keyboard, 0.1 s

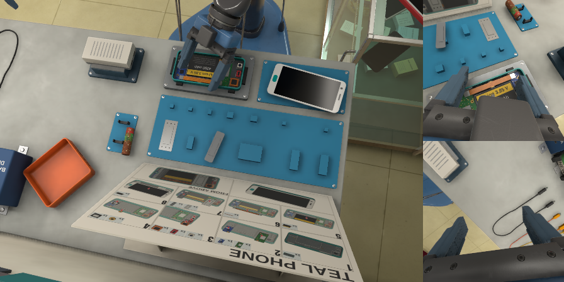R -499 573 421, 1 100 -10, -63 -7 -78, 94. L -98 731 358, -46 66 -59, -75 6 66, 83. Base. Camera 1620, -9 96 26, 100 9 0

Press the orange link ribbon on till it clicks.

L> q4
